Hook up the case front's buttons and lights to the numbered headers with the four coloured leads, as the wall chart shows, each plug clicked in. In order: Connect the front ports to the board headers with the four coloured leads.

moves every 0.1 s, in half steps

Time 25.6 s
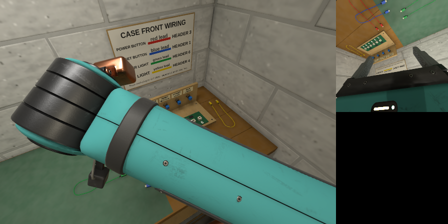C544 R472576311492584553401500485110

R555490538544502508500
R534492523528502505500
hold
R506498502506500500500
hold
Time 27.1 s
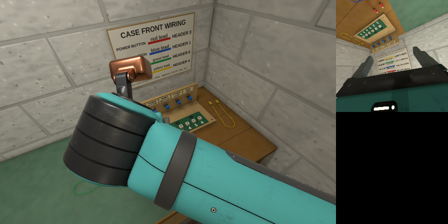C544 R479575316491572569401500486110

R502498496 E513535
E525568
E535596
E538606
E534594
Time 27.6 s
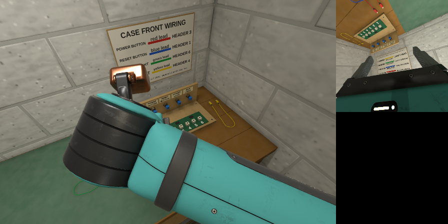C544 R479575316491572569401500486110

E523563
hold
hold
hold
hold
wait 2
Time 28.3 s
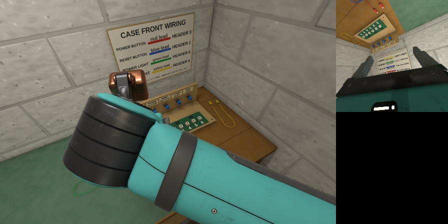C544 R479575316491572569401500486110

R507532511498496500460
R513570526496490499460
R521608539494484497460
R525626546494480497460
R528636550492478497460
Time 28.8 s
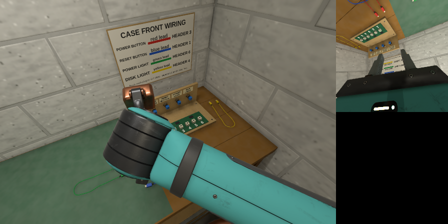C544 R481590322486574566402501479037

R527640550492476498500
R527640551492476498500
R528640551492476498500
R529642550492478498500
R527642551492478497500
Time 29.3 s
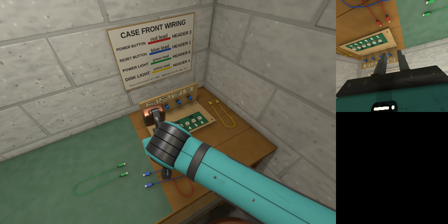C544 R486617332478578559407501464029

R528642551492478497500
R527640550493478497500
R527634549495478498500
R525624545495480497500
R523606539496482500500
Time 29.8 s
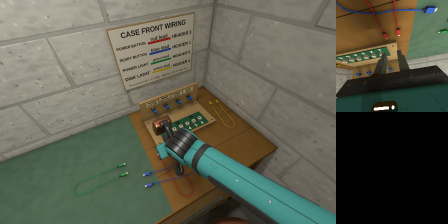C544 R491642342472581552413501451029

R519584531496486500500
R513556521
R507528511498496499500
hold
hold
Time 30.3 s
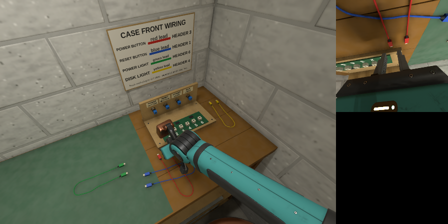C544 R493652345469582549415500447029

hold
R501520498
R501540498
R501554498
R501552498
R501536498
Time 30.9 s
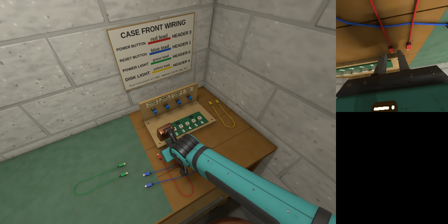C544 R493658345470582549415500447029

hold
hold
R501500498500500500471
hold
R501498498
